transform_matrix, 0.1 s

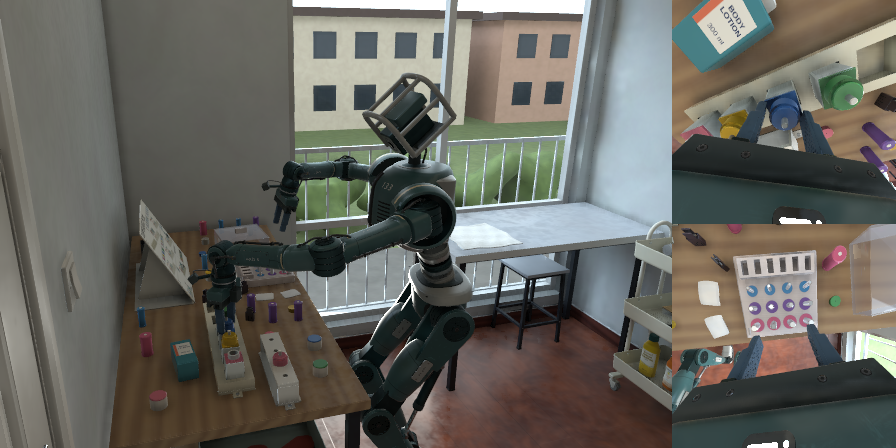R 444 -317 200, 26 -4 -96, 33 -94 13, 62. L 594 236 99, 0 0 -100, -40 -92 0, 48. Base. Camera 431 1626 853, -9 -94 -32, -100 10 1
right matrix: 0.909 0.326 0.260 0.444 0.347 -0.937 -0.040 -0.317 0.231 0.126 -0.965 0.200; gripper: 0.062
left matrix: 0.917 -0.398 0.001 0.594 -0.398 -0.917 -0.003 0.236 0.002 0.002 -1.000 0.099; gripper: 0.048
base: 0.000 0.000 0.000

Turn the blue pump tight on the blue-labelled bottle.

right matrix: 0.908 0.327 0.261 0.444 0.348 -0.936 -0.040 -0.317 0.232 0.127 -0.964 0.200
left matrix: 0.998 0.062 -0.001 0.594 0.062 -0.998 -0.010 0.236 -0.002 0.010 -1.000 0.099
